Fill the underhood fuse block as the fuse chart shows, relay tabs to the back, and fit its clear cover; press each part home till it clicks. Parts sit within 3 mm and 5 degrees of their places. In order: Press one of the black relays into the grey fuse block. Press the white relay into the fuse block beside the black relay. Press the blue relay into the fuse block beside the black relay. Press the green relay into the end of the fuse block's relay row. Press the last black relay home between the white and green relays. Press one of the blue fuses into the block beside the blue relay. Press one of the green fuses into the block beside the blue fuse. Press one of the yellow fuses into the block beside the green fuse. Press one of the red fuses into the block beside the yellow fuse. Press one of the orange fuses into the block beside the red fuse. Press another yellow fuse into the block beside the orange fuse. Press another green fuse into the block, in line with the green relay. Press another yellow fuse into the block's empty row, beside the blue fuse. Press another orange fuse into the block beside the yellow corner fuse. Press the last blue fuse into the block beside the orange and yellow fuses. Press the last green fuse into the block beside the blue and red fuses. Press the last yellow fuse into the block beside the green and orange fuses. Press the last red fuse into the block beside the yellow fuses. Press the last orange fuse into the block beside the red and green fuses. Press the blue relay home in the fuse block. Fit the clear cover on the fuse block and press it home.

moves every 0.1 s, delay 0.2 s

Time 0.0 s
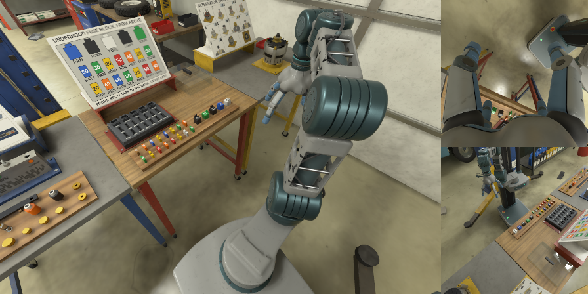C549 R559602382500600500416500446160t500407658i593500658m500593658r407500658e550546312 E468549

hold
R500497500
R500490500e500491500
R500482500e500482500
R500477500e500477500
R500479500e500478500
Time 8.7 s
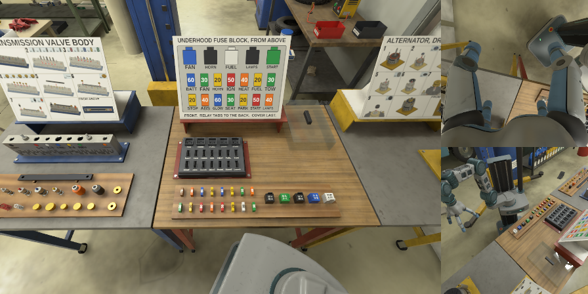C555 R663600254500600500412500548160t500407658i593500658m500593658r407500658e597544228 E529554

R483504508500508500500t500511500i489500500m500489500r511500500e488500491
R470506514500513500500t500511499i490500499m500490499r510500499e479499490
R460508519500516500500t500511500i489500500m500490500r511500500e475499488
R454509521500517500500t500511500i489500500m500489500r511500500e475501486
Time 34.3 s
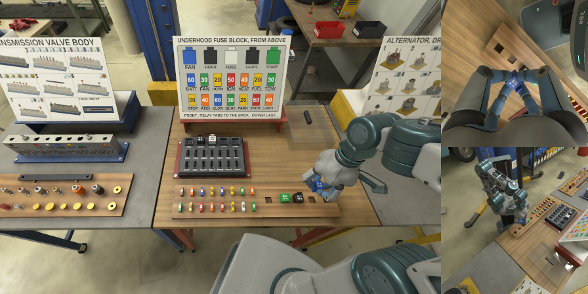C555 R578634312500600500400500508022t500480656i520500656m500521657r479500657e593544246 E529554

R463487519500518501500
R459490521500518500500
R456494523500518500500
R453497524500518500500
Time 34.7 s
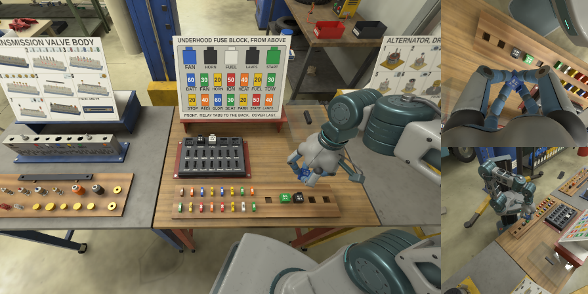C555 R564626319500600500406500534022t500480656i520500656m500521656r479500657e590544253 E529554

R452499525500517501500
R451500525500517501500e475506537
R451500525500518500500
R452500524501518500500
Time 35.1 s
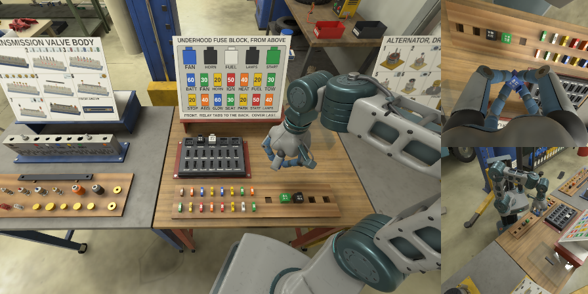C555 R545624329500600500418501557022t500480656i520500656m500521656r479500657e581544268 E529554

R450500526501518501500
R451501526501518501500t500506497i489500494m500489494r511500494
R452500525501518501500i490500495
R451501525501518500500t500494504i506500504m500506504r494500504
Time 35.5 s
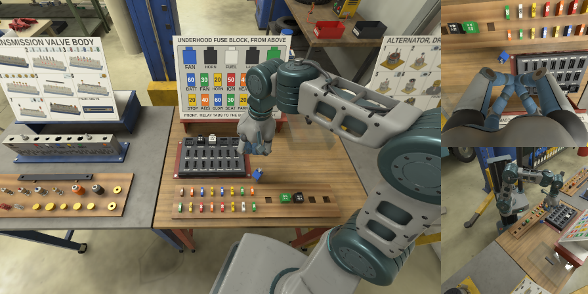C555 R524624339501600499435501576003t500488653i510500652m500510652r490500652e568547284 E529554

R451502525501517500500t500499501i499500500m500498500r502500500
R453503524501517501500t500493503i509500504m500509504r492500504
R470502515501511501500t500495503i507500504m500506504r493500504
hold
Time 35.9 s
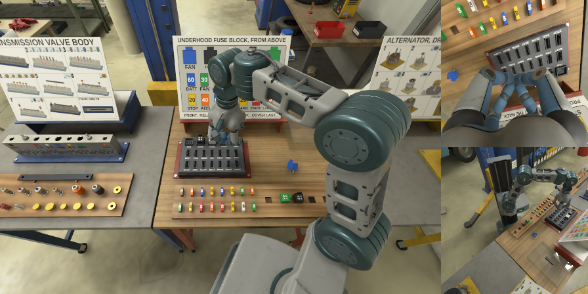C555 R503624350501600499457501590008t500486655i512500654m500513654r488500654e552552297 E529554

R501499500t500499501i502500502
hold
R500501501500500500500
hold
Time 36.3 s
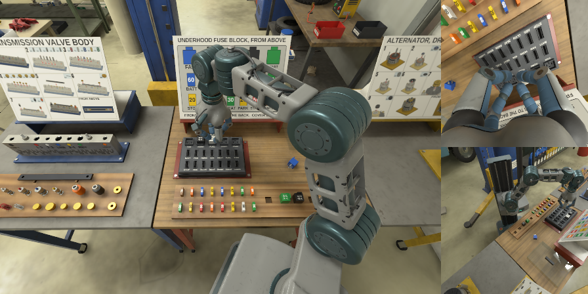C555 R495625354500600500467500594019t500481658i519500657m500519658r482500658e545555302 E529554

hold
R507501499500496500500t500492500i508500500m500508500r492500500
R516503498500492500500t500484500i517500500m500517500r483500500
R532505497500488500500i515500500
